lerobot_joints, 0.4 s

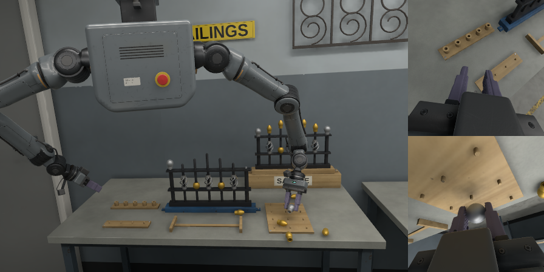R joints 8 62 -59 49 -64 15 106, 93 -560 824, -39 34 -86, -67 -74 1, 33. L joints -17 74 -44 108 -7 8 31, 277 289 938, 37 -61 -70, -86 -51 0, 29. Torso joints 637. Base. Camera -1088 -66 1468, 97 -11 -24, -12 -99 -6
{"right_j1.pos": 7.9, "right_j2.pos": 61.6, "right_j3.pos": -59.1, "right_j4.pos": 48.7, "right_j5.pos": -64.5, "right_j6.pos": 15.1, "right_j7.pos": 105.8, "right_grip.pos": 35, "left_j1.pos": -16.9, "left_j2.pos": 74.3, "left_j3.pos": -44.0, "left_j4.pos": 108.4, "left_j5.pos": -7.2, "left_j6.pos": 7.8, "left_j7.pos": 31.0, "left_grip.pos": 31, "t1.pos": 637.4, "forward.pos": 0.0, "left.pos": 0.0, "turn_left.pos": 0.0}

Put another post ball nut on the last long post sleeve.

{"right_j1.pos": -8.5, "right_j2.pos": 76.4, "right_j3.pos": -49.1, "right_j4.pos": 82.3, "right_j5.pos": -49.6, "right_j6.pos": 3.0, "right_j7.pos": 118.7, "right_grip.pos": 0, "left_j1.pos": -16.9, "left_j2.pos": 74.3, "left_j3.pos": -44.0, "left_j4.pos": 108.5, "left_j5.pos": -7.1, "left_j6.pos": 7.7, "left_j7.pos": 31.0, "left_grip.pos": 31, "t1.pos": 636.9, "forward.pos": -0.1, "left.pos": 0.0, "turn_left.pos": 0.0}
